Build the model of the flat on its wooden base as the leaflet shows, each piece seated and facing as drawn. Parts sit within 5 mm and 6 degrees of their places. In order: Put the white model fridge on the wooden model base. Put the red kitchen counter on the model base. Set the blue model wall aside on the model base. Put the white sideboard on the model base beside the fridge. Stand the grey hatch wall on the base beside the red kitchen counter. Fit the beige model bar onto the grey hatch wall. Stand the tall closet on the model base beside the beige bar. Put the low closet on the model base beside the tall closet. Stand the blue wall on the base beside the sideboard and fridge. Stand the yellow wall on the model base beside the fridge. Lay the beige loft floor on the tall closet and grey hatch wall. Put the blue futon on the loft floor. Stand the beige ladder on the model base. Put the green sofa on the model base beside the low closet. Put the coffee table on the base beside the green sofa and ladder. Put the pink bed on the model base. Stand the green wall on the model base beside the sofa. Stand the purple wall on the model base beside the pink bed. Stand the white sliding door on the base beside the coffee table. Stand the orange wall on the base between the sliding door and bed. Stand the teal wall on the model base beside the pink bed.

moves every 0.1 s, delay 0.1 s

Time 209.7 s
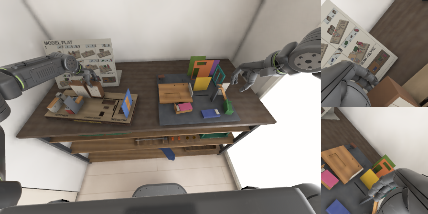C552 R571573334500600500477500597029t513519605i520560605m506560605r492534556l482533550e627543256 L402613383494599491492490401031t513483604i521440605m504440605r491464547l482465543e396549291

hold
hold
L498501500
L496503501500499501500
L496505501
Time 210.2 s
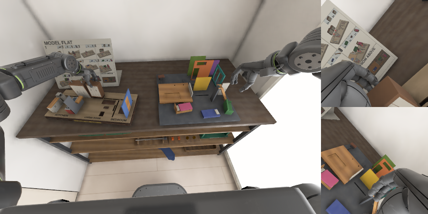C552 R571573334500600500477500597029t513519605i520560605m506560605r492534556l482533550e627543256 L402613383494599491492490401031t513483604i521440605m504440605r491464547l482465543e396548291

L497506500
L498506499
L499505499
L501503499
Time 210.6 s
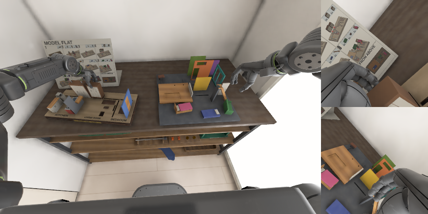C552 R571573334500600500477500597029t513519605i520560605m506560605r492534556l482533550e627543256 L401615383493599491493490401031t513483604i521440605m504440605r491464547l482465543e397550292

L501502499502500499500
L499504495506501496500
L495506491510501494500e482503484
L495505491509500494500
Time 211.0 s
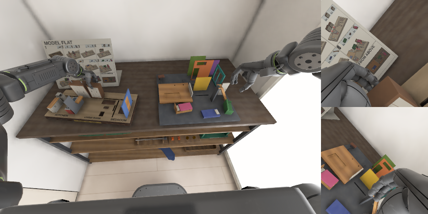C552 R571573334500600500477500597029t513519605i520560605m506560605r492534556l482533550e627543256 L401617383495600494492493401031t513483604i521440605m504440605r491464547l482465543e396550291

L496503493506500496500
hold
hold
hold
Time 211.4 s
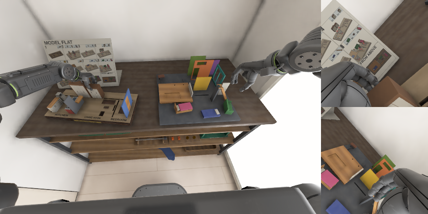C552 R571573334500600500477500597029t513519605i520560605m506560605r492534556l482533550e627543257 L400617382499600500492500400031t512483604i521440605m504440605r491464547l482465543e392550287

Lt503482496i498510498m500509497
Lt502486497i498507499m500507498
Lt501495499i500502499m500502499
Lt500501500i501500500m500499500
Lt500501500i501499500m500499500
Lt500502500i500498500m500498500
Lt500502500i500498500m500498500
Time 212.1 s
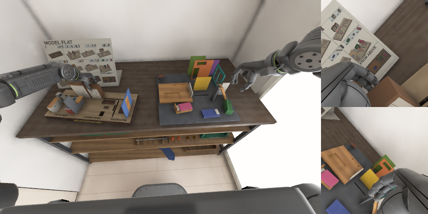C552 R571573334500600500477500597029t513519605i520560605m506560605r492534556l482533550e627543256 L400618382499600500492500400035t512485604i521438605m504438605r491464547l482465543e392551287

Lt500505500i500494500m500494500r500501501l500501501
Li500494500m500494500r500500503
Li499496500r500501504l500502504
Li499498500m501499500
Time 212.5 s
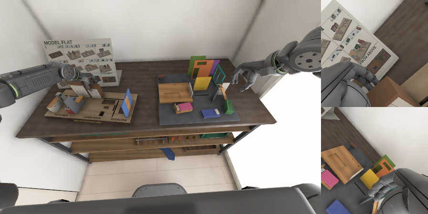C552 R571573334500600500477500597029t513519605i520560605m506560605r492534556l482533550e627543256 L400618381499600500492500400045t512490604i521432605m504432605r491464549l481466544e392551287

L500498499m501500500r501502504l501502503
L500491499l501501502
L501481498r500501503l501500502
L505467497500498500500
